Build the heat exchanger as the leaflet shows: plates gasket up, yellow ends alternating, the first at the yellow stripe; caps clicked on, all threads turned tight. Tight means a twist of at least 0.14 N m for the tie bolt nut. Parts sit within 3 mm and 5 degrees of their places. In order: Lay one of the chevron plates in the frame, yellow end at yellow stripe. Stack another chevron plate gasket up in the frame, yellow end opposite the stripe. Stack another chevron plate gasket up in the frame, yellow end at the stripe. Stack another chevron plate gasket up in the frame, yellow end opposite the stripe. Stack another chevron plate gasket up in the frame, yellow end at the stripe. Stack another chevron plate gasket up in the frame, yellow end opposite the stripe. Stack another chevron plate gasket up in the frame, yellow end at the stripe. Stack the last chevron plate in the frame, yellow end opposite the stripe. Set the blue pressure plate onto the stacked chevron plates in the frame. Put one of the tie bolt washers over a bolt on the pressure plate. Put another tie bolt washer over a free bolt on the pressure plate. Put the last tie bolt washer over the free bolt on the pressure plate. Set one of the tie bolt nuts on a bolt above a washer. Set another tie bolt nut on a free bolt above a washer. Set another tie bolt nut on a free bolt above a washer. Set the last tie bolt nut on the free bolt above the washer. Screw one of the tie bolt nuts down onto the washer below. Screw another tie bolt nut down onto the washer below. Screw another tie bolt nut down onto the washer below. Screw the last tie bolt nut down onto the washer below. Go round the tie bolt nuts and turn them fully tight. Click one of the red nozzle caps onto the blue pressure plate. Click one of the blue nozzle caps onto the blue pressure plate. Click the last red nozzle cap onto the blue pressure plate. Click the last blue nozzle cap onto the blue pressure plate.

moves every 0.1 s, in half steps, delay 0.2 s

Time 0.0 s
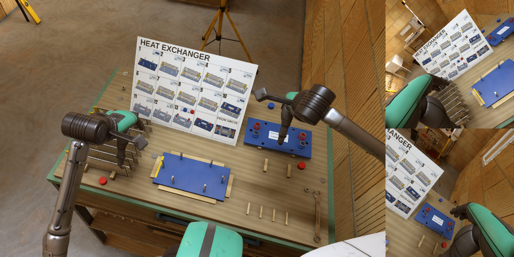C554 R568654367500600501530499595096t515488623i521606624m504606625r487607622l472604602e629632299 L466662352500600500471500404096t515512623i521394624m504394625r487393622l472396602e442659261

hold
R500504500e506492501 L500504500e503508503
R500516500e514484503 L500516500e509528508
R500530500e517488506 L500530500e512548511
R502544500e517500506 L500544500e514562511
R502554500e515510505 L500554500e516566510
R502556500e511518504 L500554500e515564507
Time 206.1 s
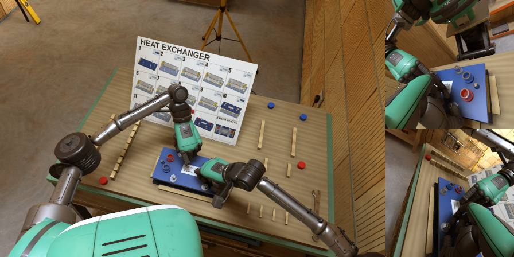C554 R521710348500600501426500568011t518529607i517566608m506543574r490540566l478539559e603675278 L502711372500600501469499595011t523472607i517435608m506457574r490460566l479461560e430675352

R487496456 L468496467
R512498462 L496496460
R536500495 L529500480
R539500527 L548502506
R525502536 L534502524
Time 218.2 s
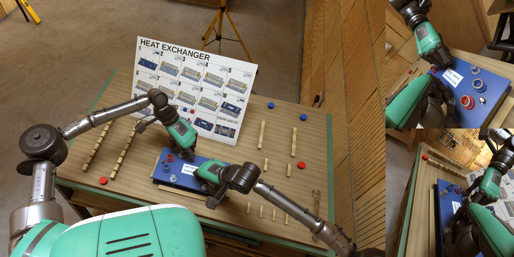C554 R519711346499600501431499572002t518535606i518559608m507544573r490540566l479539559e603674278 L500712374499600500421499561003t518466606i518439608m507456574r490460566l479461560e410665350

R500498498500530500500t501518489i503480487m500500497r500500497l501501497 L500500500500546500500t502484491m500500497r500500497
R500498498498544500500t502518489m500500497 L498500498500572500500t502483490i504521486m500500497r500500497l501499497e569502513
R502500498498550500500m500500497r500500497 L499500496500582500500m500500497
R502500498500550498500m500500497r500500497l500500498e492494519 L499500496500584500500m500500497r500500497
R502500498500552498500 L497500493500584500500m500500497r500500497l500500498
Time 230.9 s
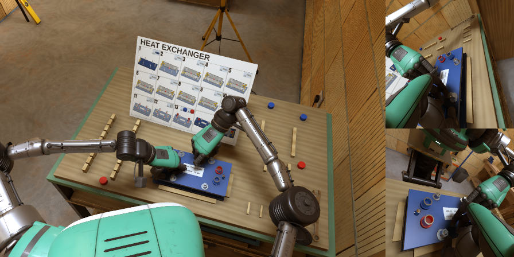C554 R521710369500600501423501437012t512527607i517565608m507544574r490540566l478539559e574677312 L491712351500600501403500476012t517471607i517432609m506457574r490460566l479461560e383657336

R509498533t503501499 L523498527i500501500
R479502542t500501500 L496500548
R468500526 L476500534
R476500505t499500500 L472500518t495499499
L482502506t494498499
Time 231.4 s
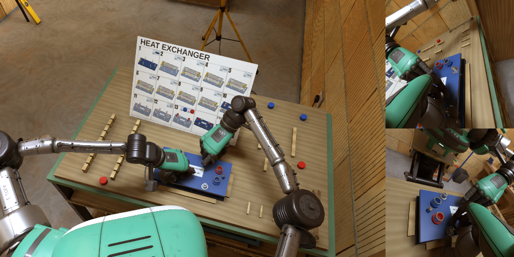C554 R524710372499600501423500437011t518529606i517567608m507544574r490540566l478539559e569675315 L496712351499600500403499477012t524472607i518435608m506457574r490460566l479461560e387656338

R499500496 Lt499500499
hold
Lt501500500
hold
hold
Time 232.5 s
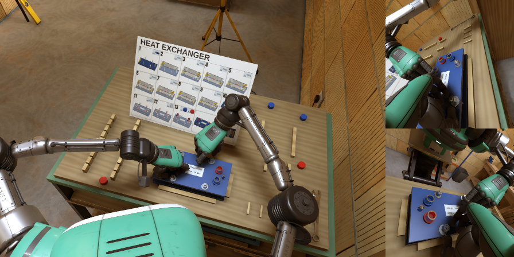C554 R522710372500600501422500437010t517529606i518565608m507544574r490540566l478539559e569676315 L492712353499600501403499476010t518471606i518435608m506457574r490460566l479461560e385657337

R502498474 L493498474
R524500464 L509500457
R540500484t502501500 L532500466
R539498508 L540498494
R509498533 L523498527
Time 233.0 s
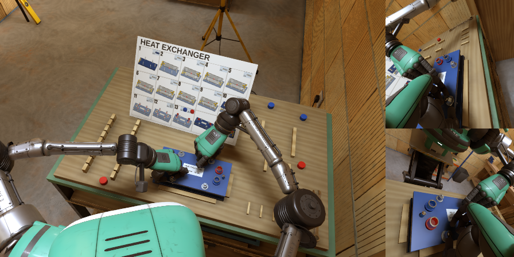C554 R523711368500600501423500437012t515527607i518565608m507544574r490540566l478539559e573676313 L492712349499600500403500476011t518471606i517433608m506457574r490460566l479461560e383657336

R477500540 L494502546
R456500523 L466502534
R460502494 L454502515e461500471
R491504467 L476502480t494499500
R523498458 L508498453t499500500
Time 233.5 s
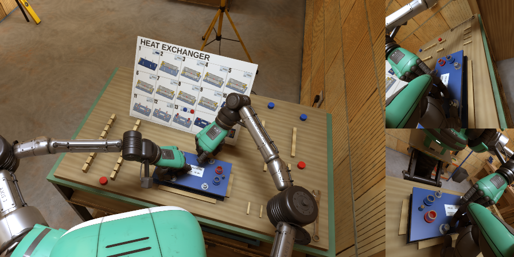C554 R520710372500600500423500437011t517529606i517565608m507544574r490540566l478539559e569676315 L491712354499600501403500476010t519471606i518435608m506457574r490460566l479461560e384657336

R541498480 L535498462
R537498508e504490499 L541500488
R509498535 L521498527
R477500542 L494500548
R456500523 L468500534
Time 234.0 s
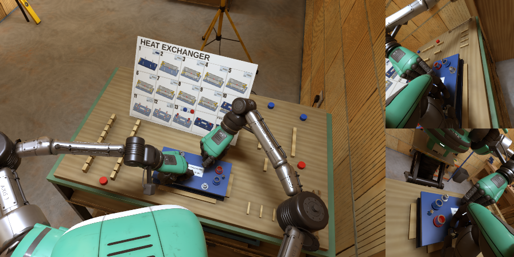C554 R527710369500600500423500437011t517529606i518566608m507544574r490540566l478539559e573675313 L497712350499600501403499476011t519472607i518435608m506457574r490460566l479461560e388656339

R460502494 L456502513
R491504467 L476502479t495498499
R525498458 L506498452t499500500
R543496481 L532498464e525488518
R537498508e504492499 L541500490e540484525
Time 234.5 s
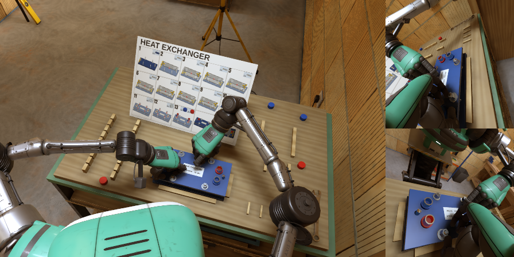C554 R522711369500600501423501437012t515528607i517565608m507544574r490540566l478539559e573677313 L491712350500600501403500476012t517471606i517432609m506457574r490460566l479461560e383657336

R507500534e472482517 L522498529
R475496542 L494496548
R455502521 L467502532
R458504497 L454504515t494499499
R490504471 L476504480t495498499
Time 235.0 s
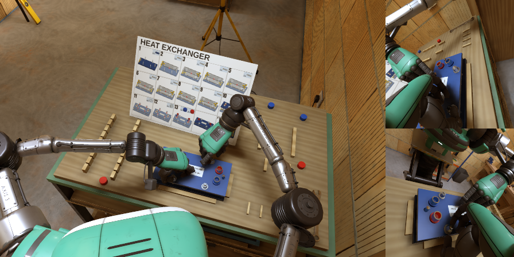C554 R523710372499600501423500437011t518529606i517566608m507544574r490540566l478539559e569675315 L494711353499600501403499476012t521472607i518435608m506457574r490460566l479461560e386656338

R525498458 L506500452t499499500
R543496479 L535496462
R540498506 L543498489t501500500
R507498534 L523498527
R475502542 L492502547
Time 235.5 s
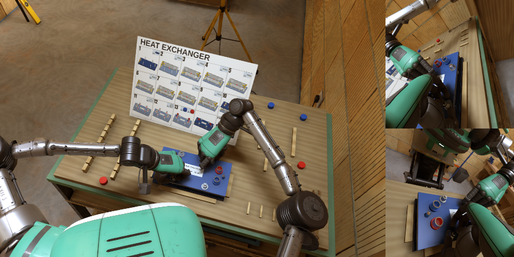C554 R526710368500600501422500437011t517528606i518565608m507544574r490540566l478539559e575677312 L495712348499600501403499476010t517471607i518435608m506457574r490460566l479461560e385656337

R454502523 L466502534
R458502495 L454504515
R490502469e532506482 L476504480t495499500
R525498458 L506500454e500494498
R543498481 L535498462e525486518
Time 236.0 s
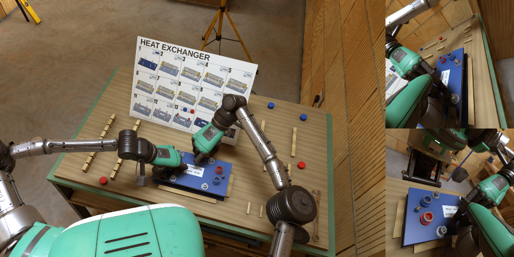C554 R520711370500600500423500437011t517528606i517565608m507544574r490540566l478539559e571676314 L490712353500600501403500476011t518471607i517434608m506457574r490460566l479461560e383658336

R540498506 L541498488e537490526
R509496535 L521496527e525492516
R477504542 L494502548e503504503
R465500529 L476500536t499500500e488506491
R473506511 L471506522e475506484
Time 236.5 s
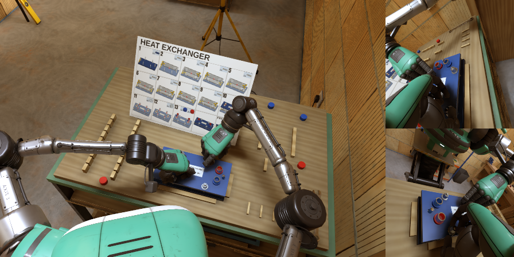C554 R525710371499600501423500437012t518529606i518568609m507544574r490540566l478539559e570674314 L497711351499600501403499477012t522473607i518435608m506457574r490460566l479461560e388656339

L481502510t494498499e483502486
Lt499499500e493500494
hold
Lt501500500
hold
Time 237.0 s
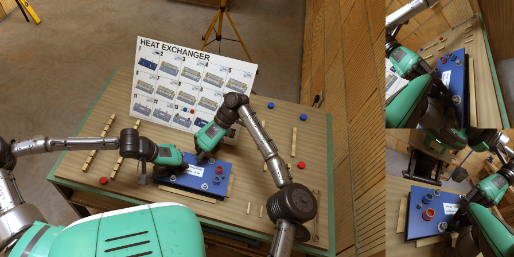C554 R522711373500600501423500437011t518529606i518565608m507544574r490540566l478539559e568674316 L492712354499600501403500476010t517471607i518435608m506457574r490460566l479461560e384656337

hold
hold
L500500500
hold
hold
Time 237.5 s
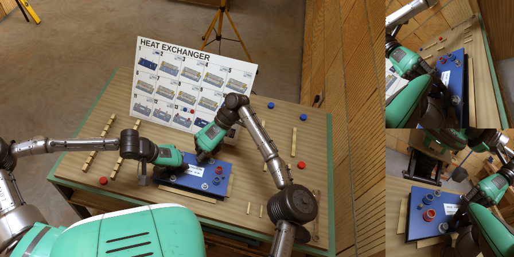C554 R522710373500600501422500437011t518529606i518565608m507544574r490540566l478539559e569675316 L492712354499600501403499476010t517471606i518435608m506457574r490460566l479461560e385657337

hold
R490500492
R483498482
R500498469
R524498464
R541500482
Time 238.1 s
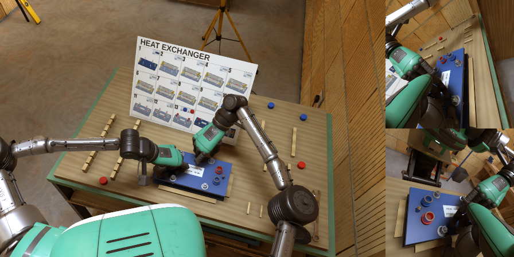C554 R520710370500600501423500437011t517529606i518565608m507544574r490540566l478539559e571676314 L492712354499600501403499476010t517471606i518435608m506457574r490460566l479461560e385657337

R537500508t504502499
R509498535
R477500540
R459500522
R461502490
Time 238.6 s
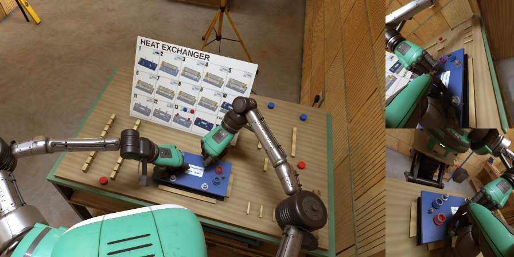C554 R526710370499600500423500437012t518529606i518568609m507544574r490540566l478539559e570676315 L493712353499600501403499476010t517471606i518435608m506457574r490460566l479461560e385657337

R491500463e533506480
R525498458
R541498482
R535500509
R507498536
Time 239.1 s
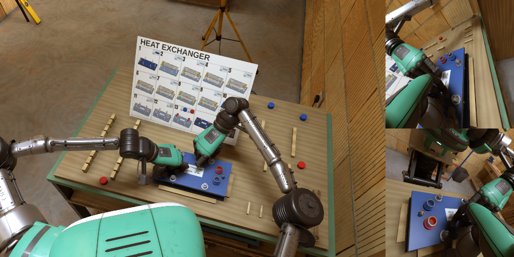C554 R523710367500600501423500437012t517528607i518565608m507544574r490540566l478539559e575677312 L492712354499600501403499476010t517471606i518435608m506457574r490460566l479461560e385657337

R479500542
R469500528
R479502504
R491500492
hold
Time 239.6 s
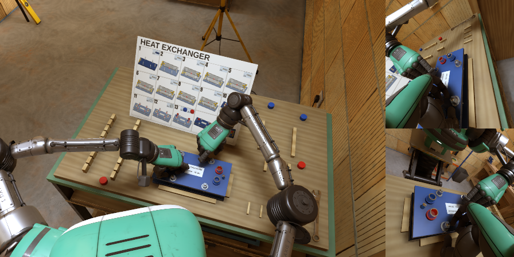C554 R523710373500600500423500437011t518529606i517565608m507544574r490540566l478539559e568675316 L492712354499600501403499476010t517471606i518435608m506457574r490460566l479461560e385657337

hold
hold
R504502493500472500500e489490506 L500502490500466502500
R510504484500446500500i500499500e481470512 L504504480500432502500t500499500i500501500e512504509
R510500482500430500500t500504500i501495500e472452517 L504502480500414500500t500495500i500505500
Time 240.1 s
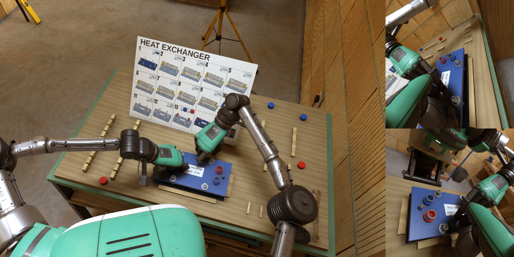C554 R522710372500600501424500436010t518529606i518565608m507544574r490540566l478539559e568675316 L492712354499600501403499474010t517471606i518435608m506457574r490460566l479461560e385656337

R504498489500428500500e461446518 L500500492500410500500
R502498498500448500500t500504500i501495500e466458513 L498498500500434498500i501505500
Ri500495500 Li500501500
R500500500500498500500t500502500i499500500e498488502 Lt500499500
R500500500500504500500t500502500i500500499e502488498 L500498500502504502500t500498500
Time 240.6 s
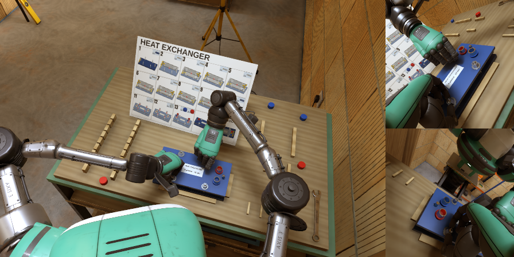C554 R523711369499600501465501406005t518533607i518561608m507544574r490540566l478539559e562665319 L492712351500600500438500422004t517466607i518439608m506457574r490460566l479461559e391656341

R502500500500506500500t500503500e505492497 L500500500t500497500
R500500500500508500500e504498499 L500500500500506500500t500501499i500502499
R500500500500526500500t500503497i501494497e518500494 L500500500500518500500t501493495i502509495m500500498r500500498l500500499
R500500500500552500500t501511493i502487493m500500497r500500497l501500498 L500500500500532500500t502485491i503516491m500500497r500500497l500500497
R500500500500568500500t502517488i504481488 L502500500500540500500t503481488i504518488m500500497l501500497
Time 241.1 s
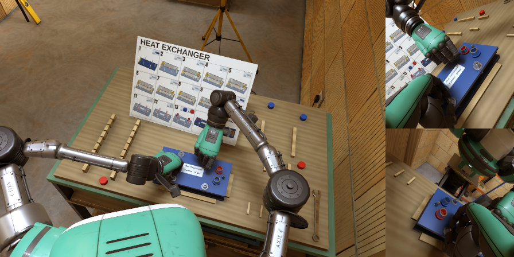C554 R523711370500600501462501407002t518536607i518561608m507544574r490540566l478539559e563663319 L492712351499600500436500423002t517465606i518439608m506457574r490460566l479461559e390656341

R502498502500572500500t502517489m500500497l501500497 L502498498500544500500t502482489m500500497r500500497
R502498502500572500500t502518489i504481489m500500497r500500497 L502498498500546500500i502519488m500500497r500500497l501499498
R502500500500572500500m500500497l500500498 L502498500500544500500t503482489m500500497l500500498
R500500500500552500500i504481488m500500497r500500497l500500498 L502498500500530500500m500500497r500500497l500500498
R500500500500524500500m500500497r500500497l500500498 L502500500500514500500m500500497l500500498
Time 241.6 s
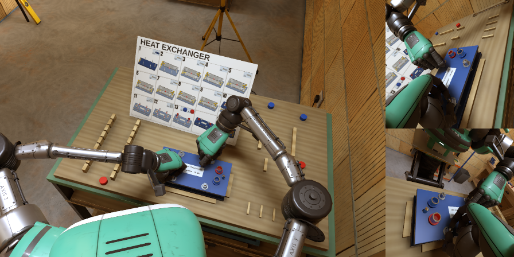C554 R524711370500600501416501446001t518536606i518560608m507544569r491540562l479539556e578665310 L493712352499600501412499452000t517464606i518440608m506457569r490460561l479460556e385658338

Lm500500497r500499497l500499498
Rt502518488m500500497r499501497l500501498
L500500498500500500500m500499498l500499498
L500500498500514500500m500499498r499499499
Rm500501498r500501499l500501498 L502500498500532500500
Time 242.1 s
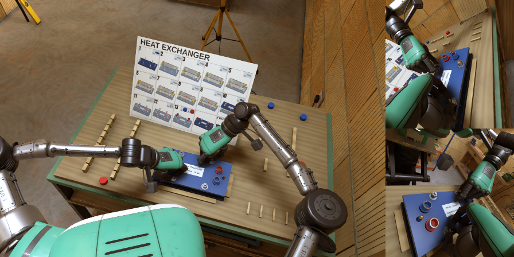C554 R524711370500600501408500461001t518536606i518560608m507544565r490541558l479540553e581665308 L493712352499600501408500461000t518464606i518441608m506456565r490459558l479460553e385658337

L502500498500544500500
L502500498500548500500r500499499l500499499
Rr500502499 L502498498500536500500
hold
hold
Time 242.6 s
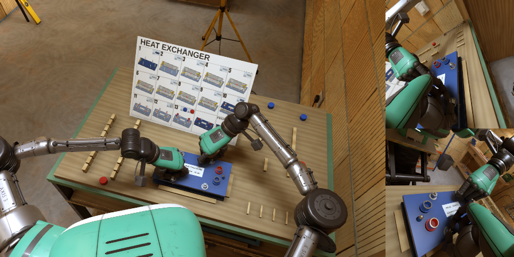C554 R524711370500600501408500461001t518536606i518560608m507545563r490542556l478541551e581665308 L493712352500600500400500493001t518464606i518441608m506456563r490458556l478458551e385660338

hold
L501498496500514500500
L501498496500526500500
L501498496500530500500e512502509
L501498496502528500500
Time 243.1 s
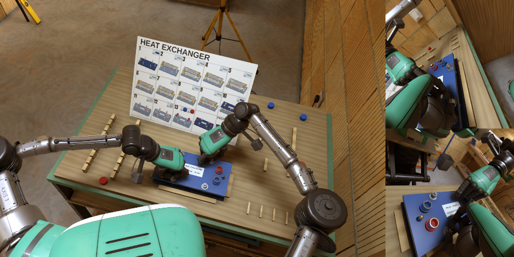C554 R524711370500600501408500461001t518536606i518560608m507545563r490543556l478541551e581665308 L493712352500600500400500501001t518464606i518441608m506456563r490458556l478458551e386661338

L501498494502520502500
R500500500500500500500 L501498494500508502500
hold
hold
L499500494500514500500
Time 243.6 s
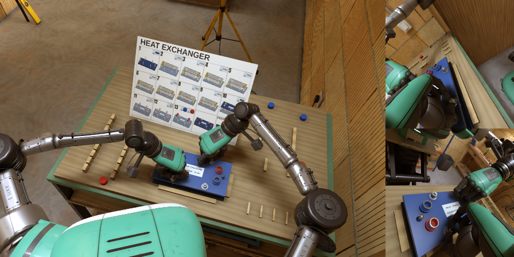C554 R524711370500600500408500461001t518536606i518560608m507545563r490543556l478541551e581666309 L494712352500600501401500517001t519464606i518441609m506456563r490458556l478458551e387661340

L501502496500526502500
L501502494500522502500i505519486m500499500r500499500
hold
hold
L499502494500508502500
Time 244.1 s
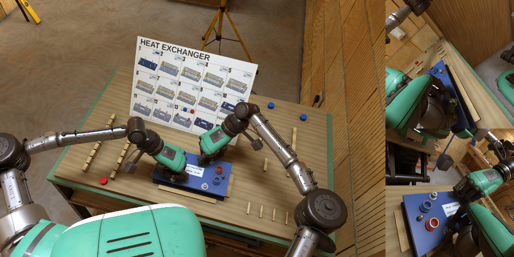C554 R524711370500600501408500461001t518536606i518560608m507545563r490543556l478541551e581666309 L494712352500600501404500529001t519464606i518441609m506455563r490457556l478458551e389662341

L499502494500514502500
L499502494500512502500
hold
hold
L497502493502498502500t500486492i504515490
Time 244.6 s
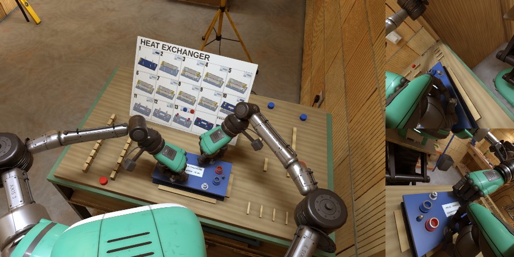C554 R524711370500600501408500461001t518536606i518560608m507545563r490543556l478541551e581666309 L494712352500600500406500535002t519464606i518441609m506455563r490457556l478458551e390663342

L498502491502494502500t500495498i501506497
L498502491500488502500t500501500i500499500
L497502493500478502500t501502500e488488491
L497502497500454502500t501502500i500497500
L496500499500428500500t501502500i500497500
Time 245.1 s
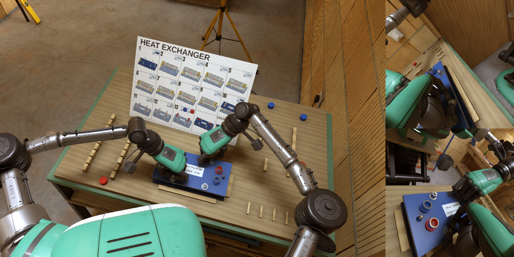C554 R524711370500600501408500461001t518536606i518560608m507545563r490543556l478541551e581666309 L494712351500600500404499526004t519466607i518440609m506455563r490457556l478458551e389662341

L496500499500416500500t500505502i499495500m500501502r500501501l500501501
L498498500500414500500t499504501m500501505r500502504
L500498500500412500500t499503499i500498499m500500506r500501503l501502505e508476502
L500500500500412500500t498495499i500504499m500501509r500501509l501502508
L498498500500412500500i501506499r500501507
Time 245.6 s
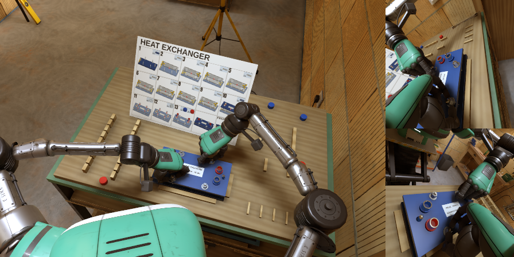C554 R524711370500600500408500461001t518536606i518560608m507545563r490543556l478541551e581665309 L493713351499600500410499456011t519471607i517434608m506456567r490459559l478460553e385657338

L496502499500418500500t499496500
L498500502500450500500i500501500
Li500499500
L498500500500500502500t500499500
L500498500500504502500t500497500
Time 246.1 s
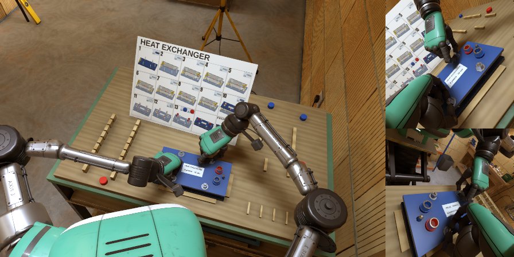C554 R524711370500600500408500461001t518536606i518560608m507545563r490543556l478541551e580665309 L492713351500600500445500416003t517466607i518438608m506457574r490460566l479461559e393655342

L500498500500506500500t500497500
L500500500500508500500t500501500
L500500500500516500500t501495496i501508497m500500499r500500499l500500499
L502500502500524500500t502487491i503514492m500500497r500500497l501500497e486498491
L502498502500530500500t503481488i504518489
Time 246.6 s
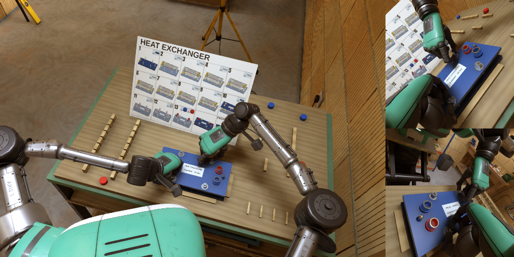C554 R524711370500600501408500461001t518536606i518560608m507545563r490543556l478541551e580665308 L492713351499600500439499421002t517464606i518439608m506457574r490460566l479461559e391656341

L500498500500530500500t502482489m500500497r500500497
L502498500500520500500t502481489i503518489m500500497r500500497l501500497
Lm500500497
Lm500500497r500500497
Lt501481488i504518488m500500497r500500497l500500498
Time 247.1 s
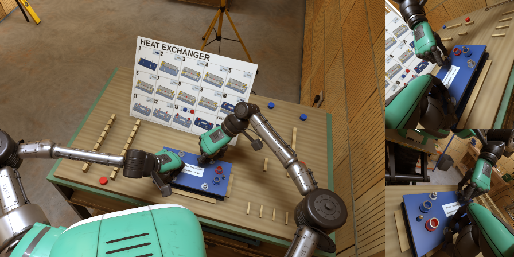C554 R524711370500600501408500461001t518536606i518560608m507545563r490543556l478541551e581666309 L492713351499600500425499434000t519464606i518440608m506456569r490460561l479461555e388656339

L500500500500502500500
L502498500500512500500m500500497r500499498l500499498
L502498500502522498500
L502498500502520498500
L502498500m500499498r499499499l500499499
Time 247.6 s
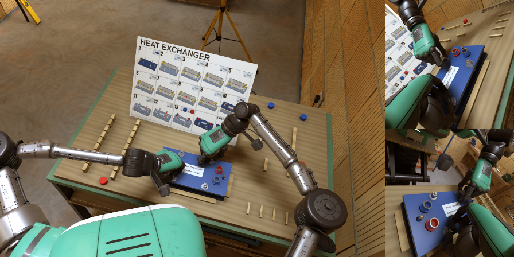C554 R524711370500600501408500461001t518536606i518560608m507545563r490543556l478541551e581666309 L492713351499600500422499438000t518464606i518440608m506456565r491460558l479460552e388656339

hold
hold
L502498500500508500500m500499500r500499499l500499499
L502498500500514500500
L502498500500512500500
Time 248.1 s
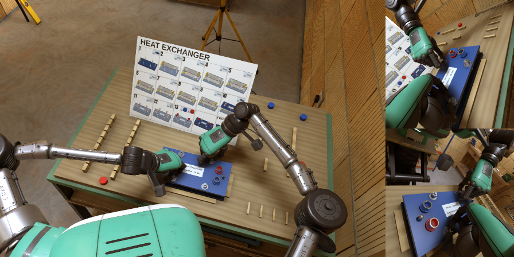C554 R524711370500600501408500461001t518536606i518560608m507545563r490543556l478541551e581666309 L492713352500600501418500443001t518464606i518440608m506455563r490459557l479459551e386657338

hold
hold
L502498498498508502500
L502498498498514500500
L502498498500512500500
